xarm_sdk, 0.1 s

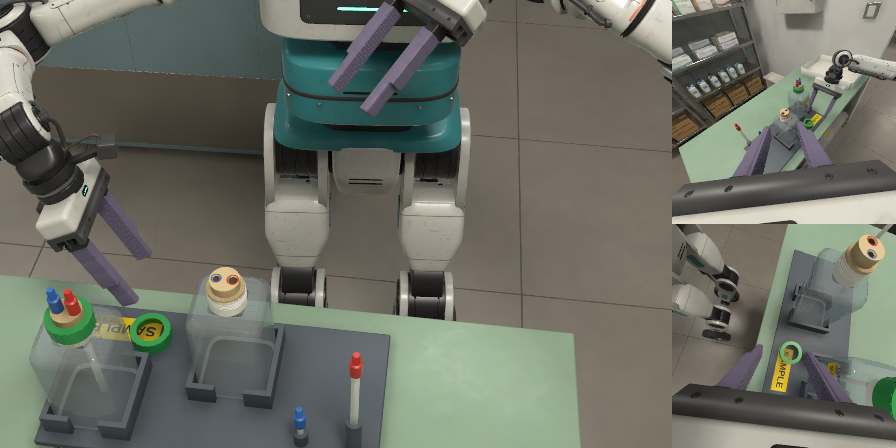R 427 -323 123, 11 41 -91, 99 -2 11, 78. L 359 -22 400, 56 -60 -57, -73 -68 0, 48. Camera 1167 -20 1088, -66 -2 -75, -3 100 0
right.set_servo_cartesian([426.6, -323.1, 123.2, 173.1, -24.1, 91.7])
right.set_gripper_position(517)
left.set_servo_cartesian([359.1, -21.6, 399.5, 179.7, -55.2, -46.6])
left.set_gripper_position(317)

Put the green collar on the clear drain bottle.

right.set_servo_cartesian([433.8, -322.6, 121.0, 172.9, -19.6, 99.3])
left.set_servo_cartesian([359.0, -21.7, 399.4, 179.6, -55.2, -46.5])
